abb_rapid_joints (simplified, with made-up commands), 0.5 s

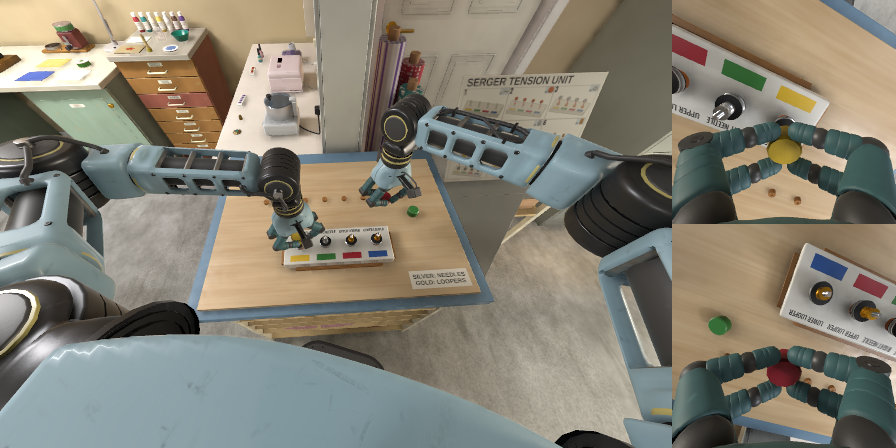R joints 92 11 -97 75 93 -84 -66, 505 -2 113, 0 0 -100, -64 77 0, 5, tips 19 -10 107, 19 11 107, -19 10 107, -19 -10 108. L joints 81 59 -95 130 -102 83 -155, 360 181 74, 0 0 -100, -69 73 0, 5, tips 19 11 107, 19 -10 107, -19 -9 107, -19 11 107. Torso joints 724. Base. Head 15 57. Camera 122 20 561, 53 14 -84, 26 -96 0
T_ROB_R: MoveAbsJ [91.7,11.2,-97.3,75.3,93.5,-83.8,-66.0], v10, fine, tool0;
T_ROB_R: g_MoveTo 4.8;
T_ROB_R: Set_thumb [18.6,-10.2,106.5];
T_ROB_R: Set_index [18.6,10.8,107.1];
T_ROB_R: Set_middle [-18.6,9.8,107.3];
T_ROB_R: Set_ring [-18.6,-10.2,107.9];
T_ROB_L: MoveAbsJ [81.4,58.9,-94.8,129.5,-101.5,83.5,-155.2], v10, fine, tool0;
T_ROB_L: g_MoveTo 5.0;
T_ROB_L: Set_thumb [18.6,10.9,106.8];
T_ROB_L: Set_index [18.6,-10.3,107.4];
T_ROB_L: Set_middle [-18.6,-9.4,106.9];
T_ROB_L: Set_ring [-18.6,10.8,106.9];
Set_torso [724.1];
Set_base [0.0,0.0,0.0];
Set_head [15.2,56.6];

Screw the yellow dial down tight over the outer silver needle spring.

T_ROB_R: g_MoveTo 0.0;
T_ROB_R: Set_thumb [18.6,-3.7,101.7];
T_ROB_R: Set_index [18.6,-1.1,97.3];
T_ROB_R: Set_middle [-18.6,-2.5,97.4];
T_ROB_R: Set_ring [-18.6,2.6,97.5];
T_ROB_L: MoveAbsJ [81.5,59.1,-94.9,129.5,-101.4,83.4,-163.0], v10, fine, tool0;
T_ROB_L: g_MoveTo 22.6;
T_ROB_L: Set_thumb [18.6,18.3,108.9];
T_ROB_L: Set_index [18.6,-19.2,109.4];
T_ROB_L: Set_middle [-18.6,-19.5,109.1];
T_ROB_L: Set_ring [-18.6,19.3,109.1];
